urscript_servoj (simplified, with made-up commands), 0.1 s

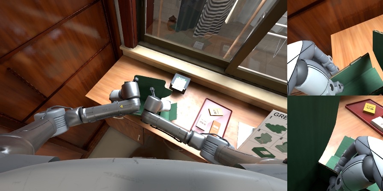R joints 18 12 -59 85 -9 -97 156, 533 -99 34, 38 20 -90, 7 -98 -19, 0, tips 18 43 122, 20 56 122, 7 48 68, -11 46 60. L joints 30 27 -68 106 15 -115 151, 515 157 117, 13 -10 -99, -21 -98 7, 1, tips 17 -43 134, 24 -61 135, 5 -59 136, -12 -58 131. Torso joints 932. Base. Head 2 58. Camera 122 3 816, 53 2 -85, 4 -100 0
right: servoj([0.3168, 0.2109, -1.0252, 1.4907, -0.1642, -1.6876, 2.7185])
right: rq_move(255)
right: set_thumb([0.018, 0.043, 0.122])
right: set_index([0.020, 0.056, 0.122])
right: set_middle([0.007, 0.048, 0.068])
right: set_ring([-0.011, 0.046, 0.060])
left: servoj([0.5318, 0.4789, -1.1782, 1.8431, 0.2596, -2.0126, 2.6279])
left: rq_move(253)
left: set_thumb([0.017, -0.043, 0.134])
left: set_index([0.024, -0.061, 0.135])
left: set_middle([0.005, -0.059, 0.136])
left: set_ring([-0.012, -0.058, 0.131])
set_torso([0.932])
set_base([0.000, 0.000, 0.0000])
set_head([0.0351, 1.0136])

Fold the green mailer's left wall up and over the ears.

right: servoj([0.3190, 0.2074, -1.0258, 1.4755, -0.1560, -1.6770, 2.7170])
right: rq_move(254)
right: set_thumb([0.022, 0.071, 0.107])
right: set_index([0.026, 0.031, 0.103])
left: servoj([0.5333, 0.4784, -1.1775, 1.8387, 0.2613, -2.0097, 2.6261])
left: rq_move(255)
left: set_thumb([0.017, -0.044, 0.133])
left: set_index([0.024, -0.062, 0.135])
left: set_middle([0.005, -0.060, 0.136])
left: set_ring([-0.012, -0.059, 0.131])
